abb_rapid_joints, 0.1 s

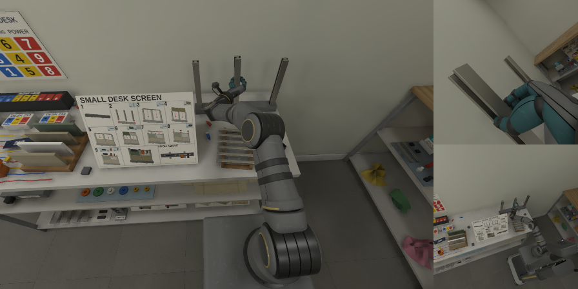R joints -2 63 21 68 50 -72 39, 734 20 203, 100 -4 3, -4 -100 2, 12, tips 12 28 104, 16 53 105, 4 51 104. Torso joints 581. Base. Camera 14 155 694, 59 -4 -81, -6 -100 0
MoveAbsJ [-2.2,62.8,21.5,67.8,50.0,-72.4,39.5], vmax, fine, tool0;
g_MoveTo 11.7;
Set_thumb [12.0,28.0,103.7];
Set_index [16.4,53.2,104.7];
Set_middle [3.9,51.4,104.4];
Set_torso [580.8];
Set_base [0.0,0.0,0.0];

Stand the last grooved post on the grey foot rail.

MoveAbsJ [-0.5,62.2,23.1,66.1,53.0,-68.3,36.3], vmax, fine, tool0;
g_MoveTo 0.0;
Set_thumb [16.1,45.0,97.7];
Set_index [16.4,38.2,98.8];
Set_middle [3.4,45.6,101.7];
